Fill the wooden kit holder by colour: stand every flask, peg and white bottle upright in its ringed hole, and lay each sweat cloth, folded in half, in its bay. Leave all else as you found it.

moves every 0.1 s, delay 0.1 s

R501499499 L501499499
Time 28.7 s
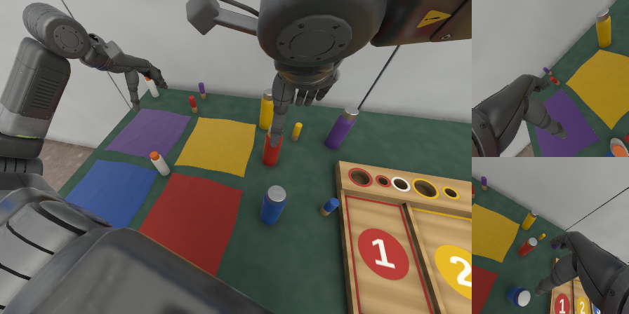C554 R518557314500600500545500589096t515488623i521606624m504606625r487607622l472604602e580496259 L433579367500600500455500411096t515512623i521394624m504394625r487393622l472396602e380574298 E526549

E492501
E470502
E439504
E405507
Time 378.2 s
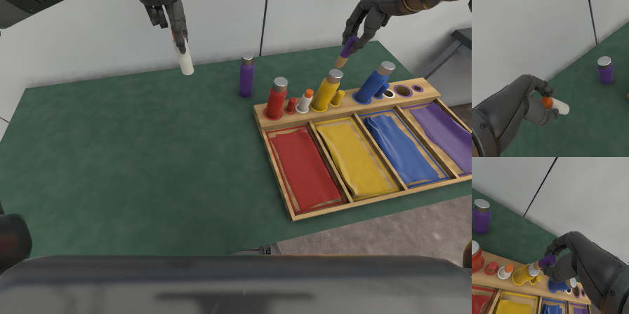C562 R571567365500599511498489599016t515530624i524562625m506561625r490543556l478542551e618543277 L466563361500600500519500402023t515472624i524435625m506432625r490457556l478459551e396530303 E500557

B511432500
B511431499
B511431499
B511432500
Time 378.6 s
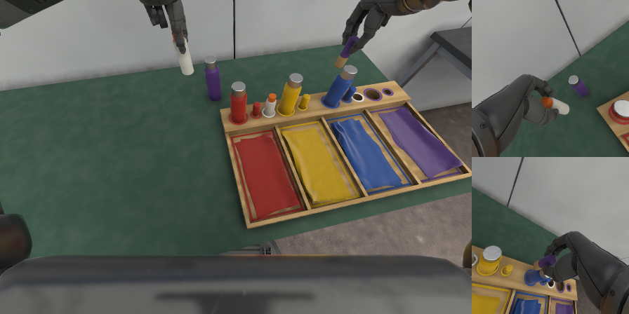C562 R571567365500599511498489599016t515530624i524562625m506561625r490543556l478542551e618543277 L466563361500600500519500402023t515472624i524435625m506432625r490457556l478459551e396530303 E500557

B511433500
B511434500
B511437500
B510438500
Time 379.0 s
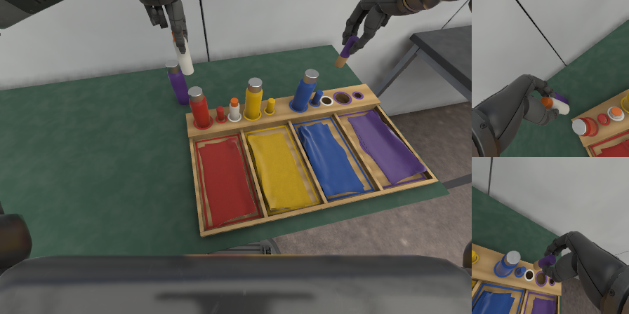C562 R571567365500599511498489599016t515530624i524562625m506561625r490543556l478542551e618543277 L466563361500600500519500402023t515472624i524435625m506432625r490457556l478459551e396530303 E500557

B510440500
B510442500
B509445500
B508450500
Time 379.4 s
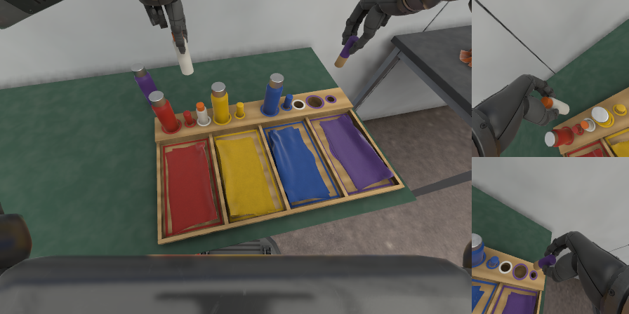C562 R571567365500599511498489599016t515530624i524562625m506561625r490543556l478542551e618543277 L466563361500600500519500402023t515472624i524435625m506432625r490457556l478459551e396530303 E500557

B508452500
B507455500
B506460500
B506464500
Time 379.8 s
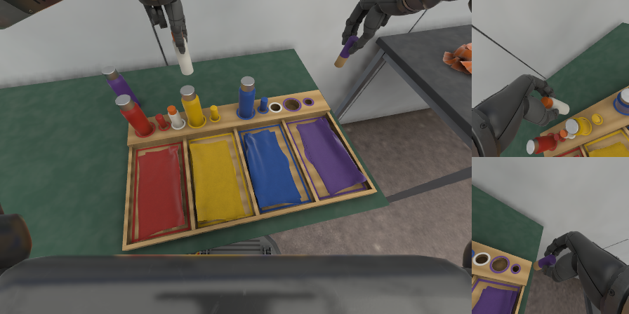C562 R570567365500599511498489599016t515530624i524562625m506561625r490543556l478542551e619543277 L466563361500600500519500402023t515472624i524435625m506432625r490457556l478459551e397530303 E500557

B506468500
B505472500
B504477500
B503481500
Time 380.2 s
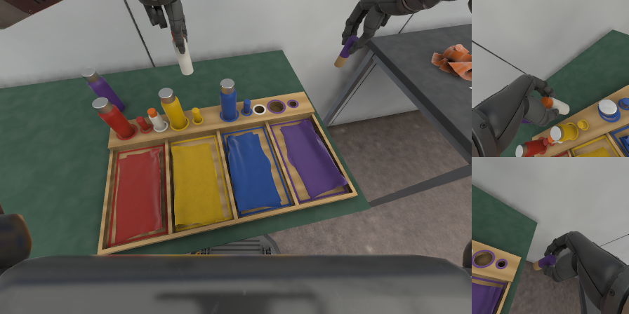C562 R570567365500599511498489599016t515530624i524562625m506561625r490543556l478542551e620543278 L466563361500600500519500402023t515472624i524435625m506432625r490457556l478459551e398530303 E500557

B502486500
B501491500
B500496500
hold
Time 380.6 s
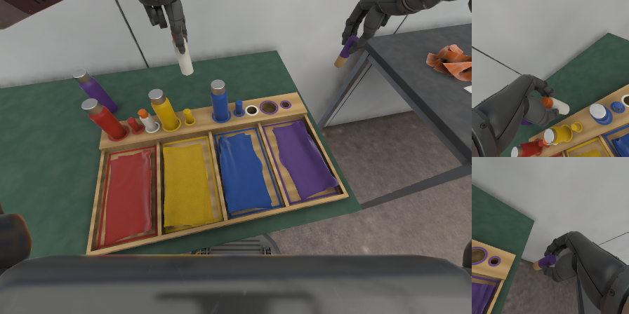C562 R570567365500599511498489599016t515530624i524562625m506561625r490543556l478542551e621543278 L466563361500600500519500402023t515472624i524435625m506432625r490457556l478459551e399530303 E500557

hold
hold
hold
hold
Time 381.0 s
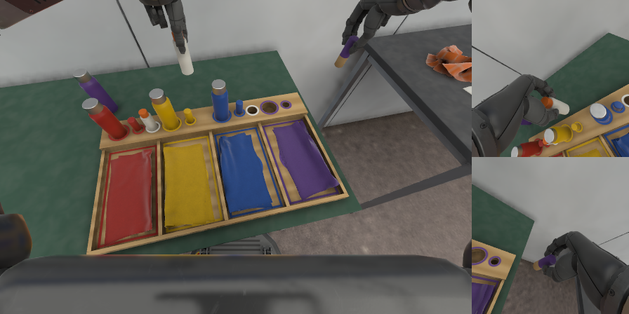C562 R571567365500599511498489599016t515530624i524562625m506561625r490543556l478542551e622543278 L466563361500600500519500402023t515472624i524435625m506432625r490457556l478459551e400530303 E500557

hold
hold
L502499499
L506499499
L514500498
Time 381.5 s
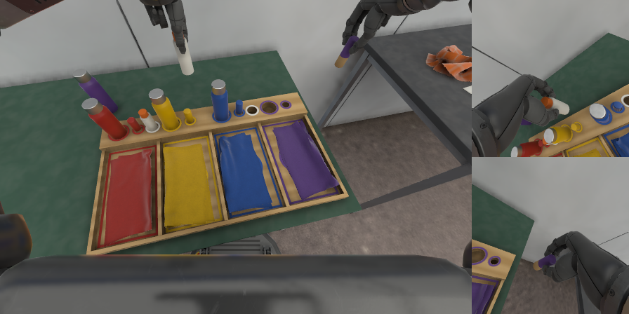C562 R571567365500599511498489599016t515530624i524562625m506561625r490543556l478542551e622543278 L467563361500600500519500402023t515472624i524435625m506432625r490457556l478459551e400530304 E500557

L521500498
L529500498
L535500498501500501500
L538501498
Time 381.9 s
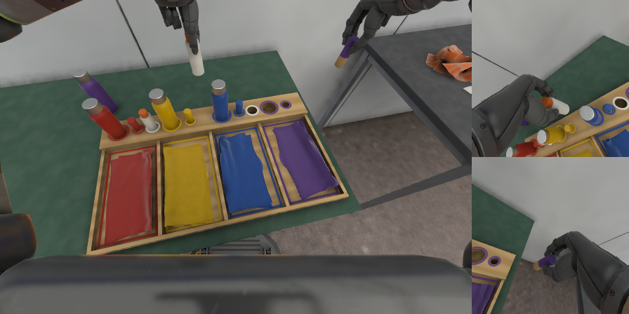C562 R571567365500599511498489599016t515530624i524562625m506561625r490543556l478542551e622543278 L475564360500600500519500402023t515472624i524435625m506432625r490457556l478459551e407530307 E500557

L538501498e534494512
L537501498e534494509
L537500498
L537501498501500500500
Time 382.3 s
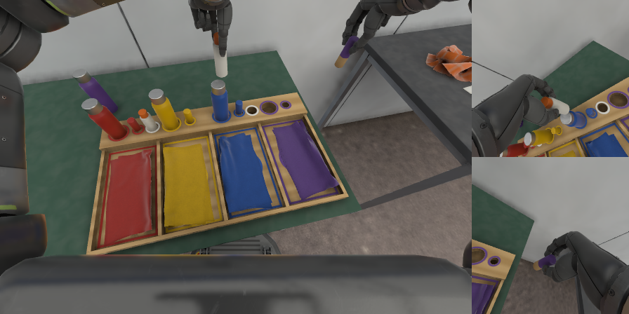C562 R571567365500599511498489599016t515530624i524562625m506561625r490543556l478542551e621543278 L492565360499600500519501402023t515472624i524435625m506432625r490457556l478459551e421528312 E500557

L537504498
L534512498
L527520498
L517528499e517512504
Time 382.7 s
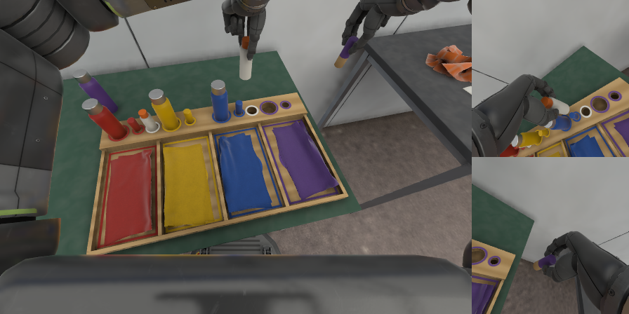C562 R571567365500599511498489599016t515530624i524562625m506561625r490543556l478542551e621543278 L507568359498600501519501402023t515472624i524435625m506432625r490457556l478459551e436529314 E500557

L508534499e509516504
L503537499e504519504
L501536499e501518503
L500531499
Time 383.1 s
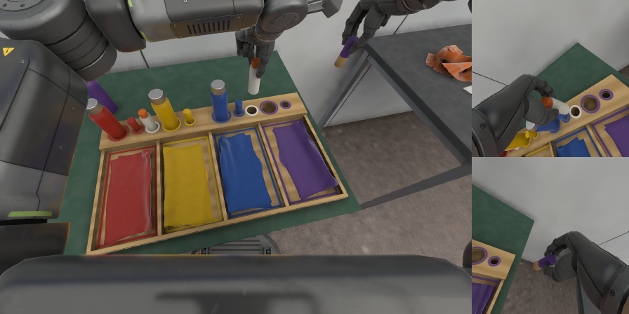C562 R570567365500599511498489599016t515530624i524562625m506561625r490543556l478542551e621543278 L513582359499600501519501402023t515472624i524435625m506432625r490457556l478459551e440535316 E500557

L500523500i498510498m499513495
Rt502517495m500491496 L500516499
L499509499
L499503499
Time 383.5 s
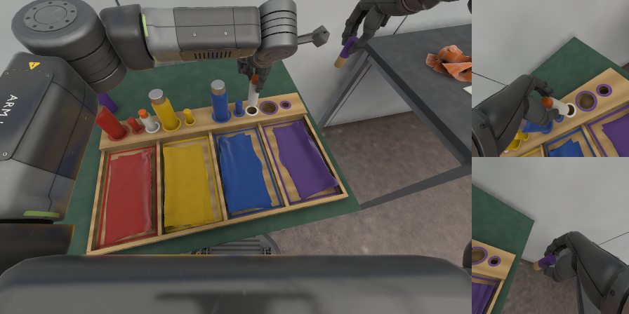C562 R570567365500599511498489599016t515530624i524562625m506561625r490543556l478542551e621543278 L513593360499600501519501402023t515472624i524435626m505432625r490457556l478459551e440541317 E500557

hold
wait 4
L498498499
Lt501476492i499511496
hold
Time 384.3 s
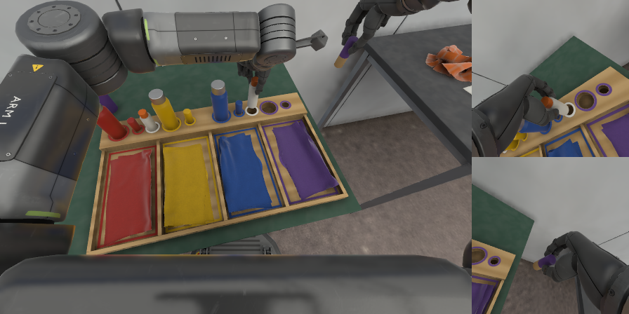C562 R570567365500599511498489599016t516530624i524562625m507560625r490543556l478542551e621543278 L513594360499600501519501402023t515472624i524435626m505432625r490457556l478459551e440542317 E500557

hold
L499500499
L499501500
L499504501501500499500
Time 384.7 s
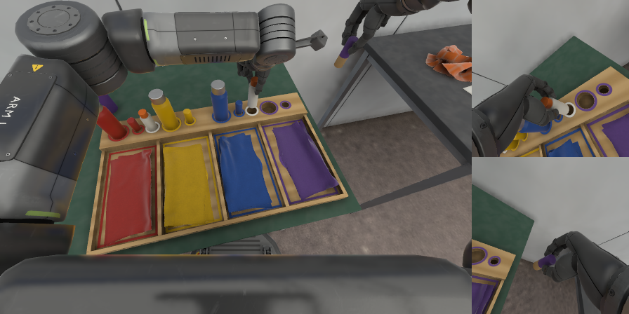C562 R570567365500599511498489599016t516530624i524562625m507560625r490543556l478542551e621543278 L513594360499600501519501402023t514472624i524436625m505432625r490457556l478459551e440542317 E500557

L499506501502500498500
L499507501
L500507501501500499500
L500507500501500499500
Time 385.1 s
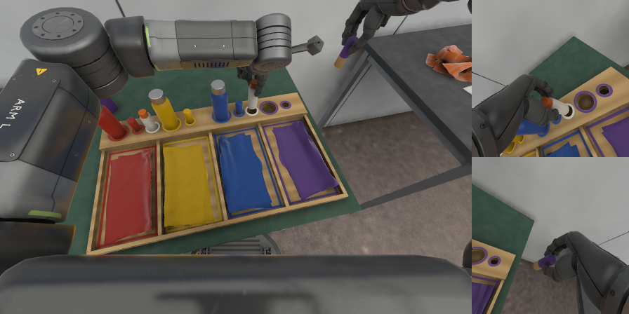C562 R570567365500599511498489599016t516530624i524562625m507560625r490543556l478542551e621543278 L513597361500600503519503402023t514472624i524436625m505432625r490457556l478459551e440544317 E500557

L499506499
L499504499
L499503499
hold
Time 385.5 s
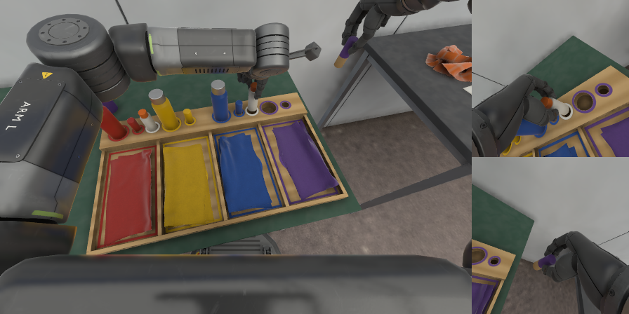C562 R570567365500599511498489599016t516530624i524562625m507560625r490543556l478542551e621543278 L513600361501600504519503402023t514472624i524436625m505432625r490457556l478459551e440546317 E500557

hold
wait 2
L499499498
L499500497499500500500
L499501497
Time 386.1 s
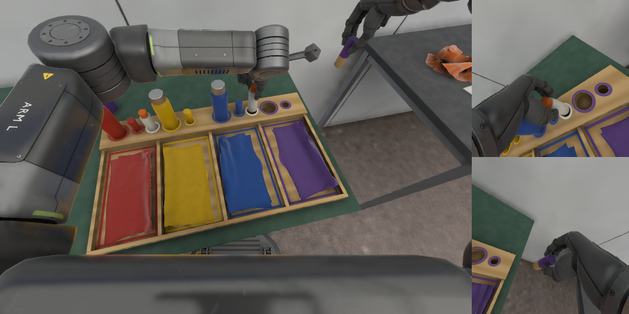C562 R570567365500599511498489599016t516530624i524562625m507560625r490543556l478542551e621543278 L513601361501600504519503402023t514472624i524436625m505432625r490457556l478459551e440546317 E500557

L499501498
L499500498
hold
Lt503476492
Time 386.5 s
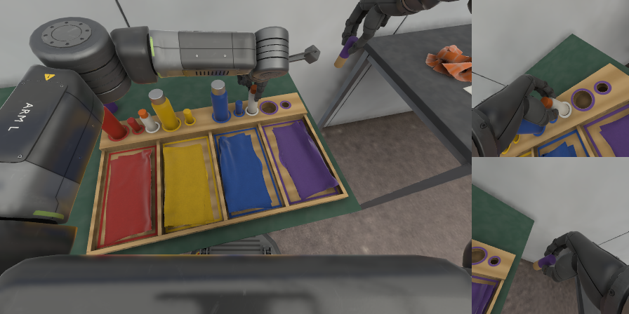C562 R570567365500599511498489599016t516530624i524562625m507560625r490543556l478542551e621543278 L513601360501600503519502402023t514472624i524436625m505432625r490457556l478459551e440546317 E500557

hold
hold
Rt500517494i498494498 L499500499
L499501499
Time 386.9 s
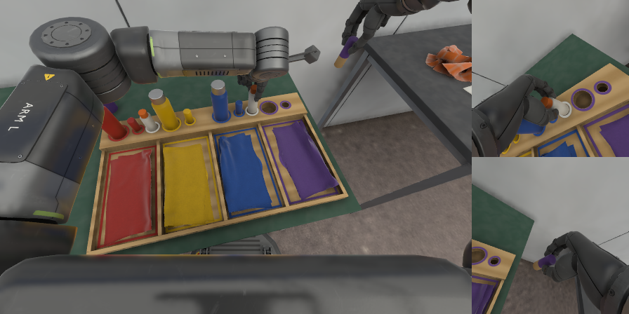C562 R570567365500599511498489599016t516530624i524562625m507561625r490543556l478542551e621543278 L513601360501600503519502402023t515472624i524436625m505432625r490457556l478459551e439546317 E500557

L499502499499500500500
L499503500
hold
L499501499
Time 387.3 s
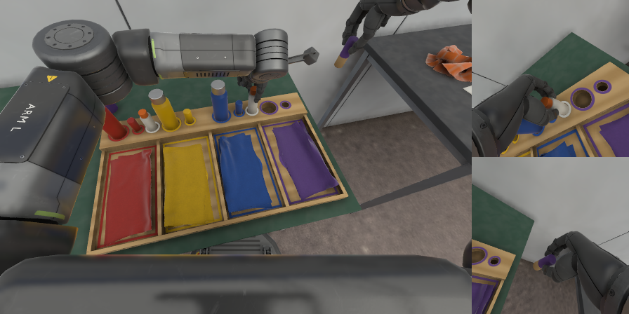C562 R570567365500599511498489599016t515530624i523562625m507561625r490543556l478542551e621543278 L513603360501600502519501402023t515472624i524436625m505432625r490457556l478459551e440548317 E500557

L499500499
hold
hold
L499500499
L499502499
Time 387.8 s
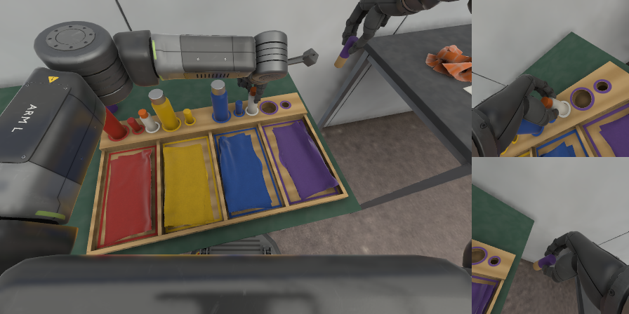C562 R570567365500599511498489599016t515530624i523562625m507561625r490543556l478542551e621543278 L513604360501600502519502402023t515472624i524436625m505432625r490457556l478459551e440548317 E500557

L500504499
L500506499
L499507499
L499506499e502500500
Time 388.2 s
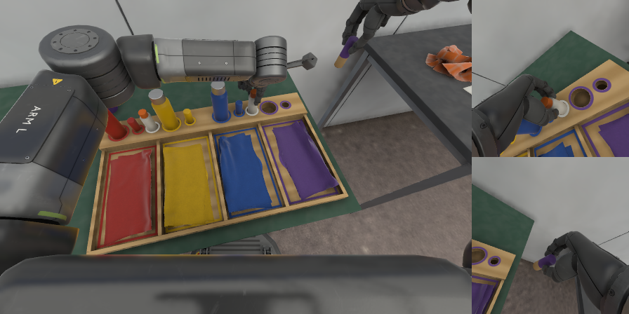C562 R570567365500599511498489599016t515530624i523562625m507561625r490543556l478542551e621543278 L513606360501600502519501402023t515472624i524436625m505432625r490457556l478459551e440549317 E500557

L499504499
L499502499
L499501499
hold
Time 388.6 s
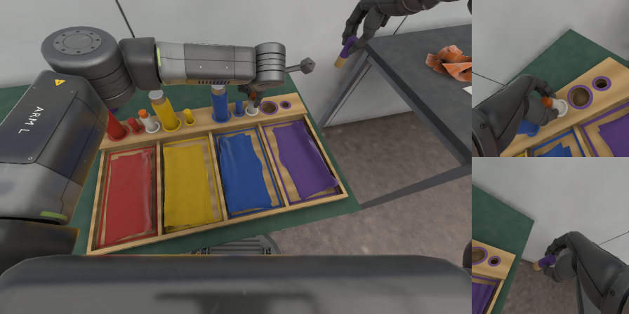C562 R570567365500599511498489599016t515530624i523562625m507561625r490543556l478542551e621543278 L513608360501600502519502402023t515472624i524436625m505432625r490457556l478459551e440549317 E500557

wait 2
Rt500516495 Lt502482494i498508497m501510496
Lt501494499i499503500m500503499
Lt500501500i500499500m500499500
Lt500501500i500499500m499499500
Lt500501500i500498500m500498500
Lt500502500i500498500m500498500
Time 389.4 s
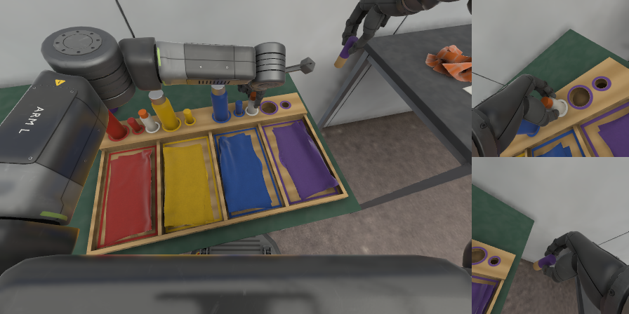C562 R570567365500599511498489599016t515530624i523562625m507561625r490543556l478542551e621543278 L513608360501600502519502402027t515474624i524434625m505431625r490457556l478459551e440549317 E500557

Lt500506500i500493500m500494500r500501501l500501501
Lt500510500i500489500m501491500r500501502l500501504
L499499499t500508500i500491500m501493500r500502506l500501503
Lm501498500r500501504l501501506
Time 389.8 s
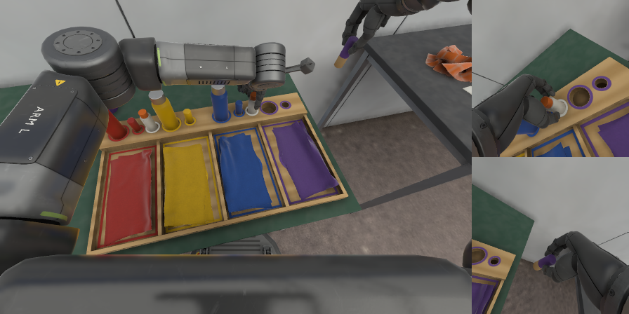C562 R570567365500599511498489599016t515530624i523562625m507561625r490543556l478542551e621543278 L513609360501600502519502402042t515481624i524425625m505423625r490458557l478460553e440550317 E500557

Lr500503504l501501504
Li499500500r500502503l501501504
Lr500501503l500500502
hold
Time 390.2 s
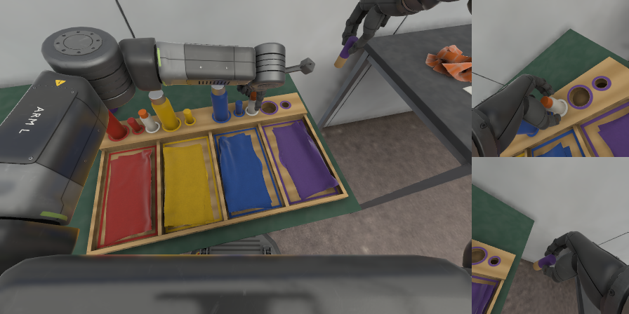C562 R570567365500599511498489599016t515530624i523562625m507561625r490543556l478542551e621543278 L513609360501600502519502402046t515484624i524423625m506423625r491461563l479461559e440550317 E500557

Ll500500501
Lr500499502
hold
L499498499t500503500i500497500m500497500
L499495499t500508500i500491500m500491500
L499490499t500510500i500490500m500490500
L499481499
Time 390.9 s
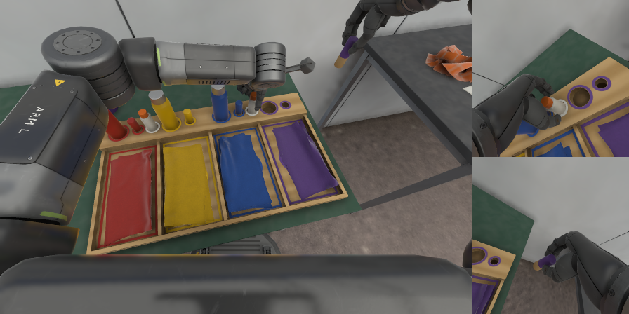C562 R570567365500599511498489599016t515530624i523562625m507561625r490543556l478542551e621543278 L513608360501600502519502402052t515486624i523420625m506420625r491460566l479461560e440549317 E500557

L499473499
L499463499
L499455499
L498451499e501471497
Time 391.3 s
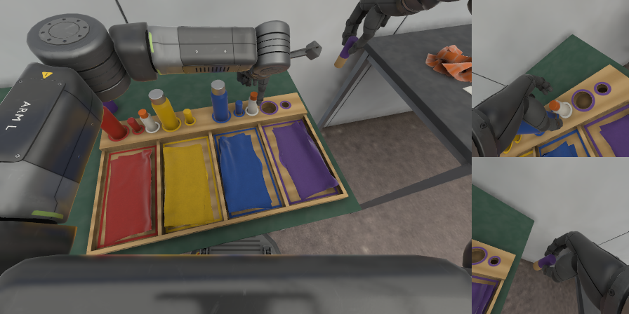C562 R570567365500599511498489599016t515530624i523562625m507561625r490543556l478542551e621543278 L513598360501600502519502402066t515494624i523413625m506413625r491460566l479461560e440544317 E500557

L496451499500500501500e500472496
L488454500e494477496
L477461500e481482495
L464474501e470489495
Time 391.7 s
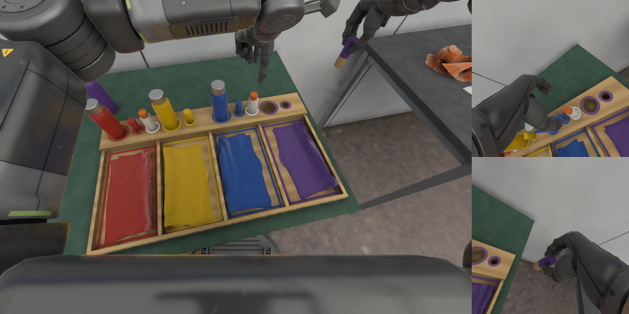C562 R570567365500599511498489599016t515530624i523562625m507561625r490543556l478542551e621543278 L511578360500600502519502402066t515494624i523413625m506413625r491460566l479461560e438534316 E500557

L455487502e463495494
L452497502
L451499502
Rt499516495i500494498 L451500502
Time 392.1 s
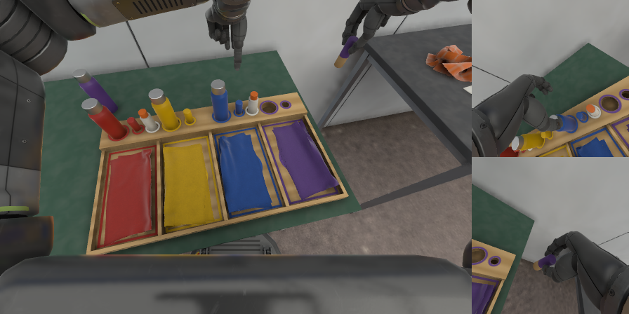C562 R570567365500599511498489599016t515530624i523562625m507561625r490543556l478542551e621543278 L495571362500600502519502402066t515494624i523413625m506413625r491460566l479461560e423531313 E500557

L452499502
L451499502e462504484
L452499502499500500500e464502482
L451500502e464504480
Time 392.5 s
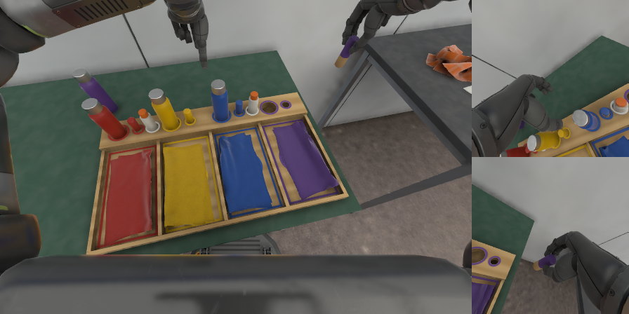C562 R571567365500599511498489599016t514530624i524562625m507561625r490543556l478542551e621543278 L475571363500600502519502402066t515494624i523413625m506413625r491460566l479461560e406533307 E500557

Ri499495499m499490495 L452500502e467507480
R497501499 L452500502e469507479
R495501500500499500500 L452498503e470506477
R490506499500498499500 L451500502e474506478
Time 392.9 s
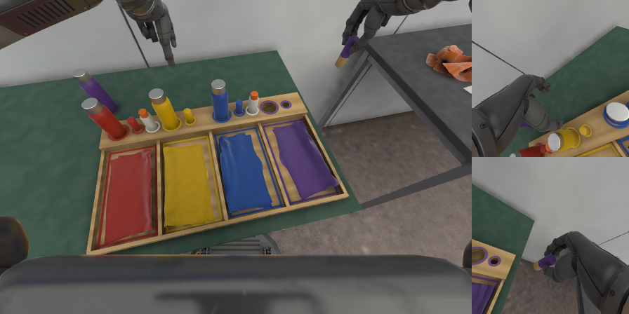C562 R571567365500599511498489599016t514530624i524562625m506561625r490543556l478542551e621543278 L455571365501600501519501402066t515494624i523413625m506413625r491460566l479461560e391535299 E500557

R486508499500497499500 L451499502e475507477
R480513500499496499500 L451500502e477505476
R477516500499496499500t501516495 L452500502
R475517500500495499500 L452499503
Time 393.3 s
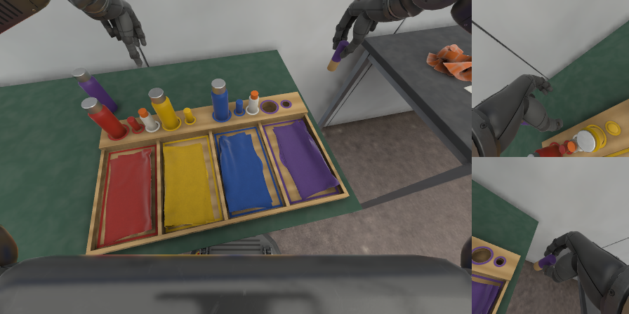C562 R564573366500600510493490599016t514530624i524562625m506561625r490543556l478542551e619545282 L432572367500600501519501402066t515494624i523413625m506413625r491460566l479461560e378539287 E500557

R475520500499495499500 L453501502
R476517501499495499500 L453499502
R477518500500495499500 L452499502
R478520500500496500500 L452501502
